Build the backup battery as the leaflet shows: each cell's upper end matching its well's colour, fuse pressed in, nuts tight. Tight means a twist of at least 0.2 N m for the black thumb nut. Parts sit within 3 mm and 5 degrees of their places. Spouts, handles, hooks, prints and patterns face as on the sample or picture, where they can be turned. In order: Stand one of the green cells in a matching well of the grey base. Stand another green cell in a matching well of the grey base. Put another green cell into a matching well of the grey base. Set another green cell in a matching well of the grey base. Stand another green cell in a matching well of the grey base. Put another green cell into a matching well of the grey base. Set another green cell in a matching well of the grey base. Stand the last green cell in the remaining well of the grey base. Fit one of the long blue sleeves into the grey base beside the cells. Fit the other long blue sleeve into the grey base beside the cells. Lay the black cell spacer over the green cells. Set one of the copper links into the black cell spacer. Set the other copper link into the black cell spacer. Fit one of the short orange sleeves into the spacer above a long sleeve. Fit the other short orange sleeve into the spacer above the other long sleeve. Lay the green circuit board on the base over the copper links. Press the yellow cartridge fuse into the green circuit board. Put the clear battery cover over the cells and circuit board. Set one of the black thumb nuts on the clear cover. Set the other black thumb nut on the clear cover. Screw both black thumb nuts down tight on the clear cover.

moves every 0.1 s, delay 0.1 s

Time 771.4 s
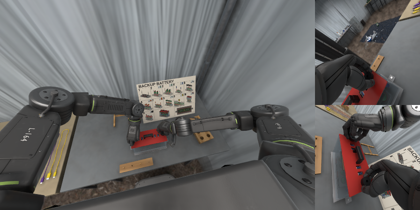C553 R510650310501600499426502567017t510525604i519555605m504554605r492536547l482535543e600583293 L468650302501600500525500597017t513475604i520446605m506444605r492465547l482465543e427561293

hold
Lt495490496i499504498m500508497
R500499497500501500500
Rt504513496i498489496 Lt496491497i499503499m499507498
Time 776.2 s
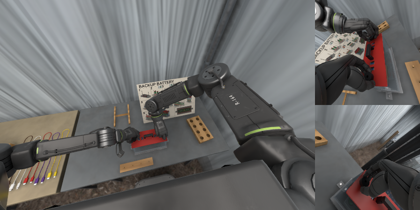C553 R510650311501600501531500405019t510522604i520554605m505553604r492534554l482533549e555559319 L470651301499600499422499437020t513477604i520445605m505444605r491466555l482467549e390577259

R503499499499541501500m500495498r500500498l501500498e538508494 L499498502501537499500t500483495m500508497l501499498e522448547
R503499499500541500500r500500498 L499499503501537500500r500500498l501500498e517477528
R503499499500546500500t506517495m500495498r500500498l500500498 L500499503501542501500r500500498l500500498
R503499498500552500500r500500498l500500498 L502498501500549500500t497485495i499506498r500500498l500500498
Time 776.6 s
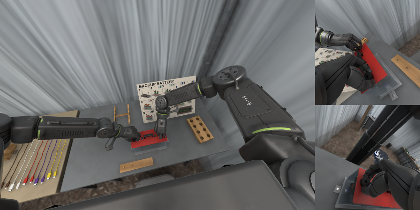C553 R510650311500600500480500402017t508523604i520553605m505552604r492534551l483533546e567561317 L469650301500600499402499480017t516475604i520445604m505445605r492466552l482466547e394561272

R503499499500558500500t508518495r500500498 L502498500499556498500t495485495i499507498r500500498l500500498
R503499499500560500500e544496485 L502498500499559498500
R503499498499557501500t509518495m500494498r500501498l500501499e538497485 L503498500500555498500m500509497r500499498l500499498
R503499498500552501500e526492490 L503498500500550499500
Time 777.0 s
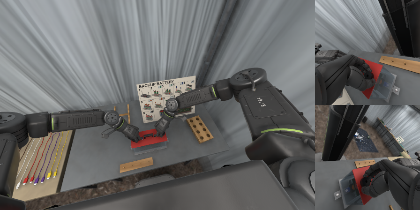C553 R510650311502600501426502432017t508523604i520553605m505553604r492534549l482533544e581560313 L469650302499600500408499539017t516475604i520445605m505444605r492466550l482467544e399567276

R503500498500546501500t509516495e507480499 L503498500500544500500e530501523
R502499495499537502500e502483501 L503498500500537500500e529497522
R501498493498530503500t506514496r500501499l500501499e514505492 L503498500500530500500t495485495r500499499l500499500
R501498493499525502500e529528480 L503498499499525501500
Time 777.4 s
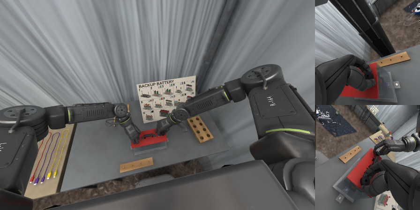C553 R511650312502600501402502481017t512524604i520555605m505553604r492535548l482534544e586555312 L469650302501600501440500580017t515475604i520445604m506444605r492466548l482466543e408568283

R501499494500524501500t506516495i498489497 L503498499500523501500
R502499496501525500500t508516495i498492497r499501499 L503498499500524501500e521496513
R502499495500534500500t509515496i499493498 L503498498500532500500e532487520
R502499496500546500500t509513497m499494498 L503498498500545500500t494486495r500499499e545478526
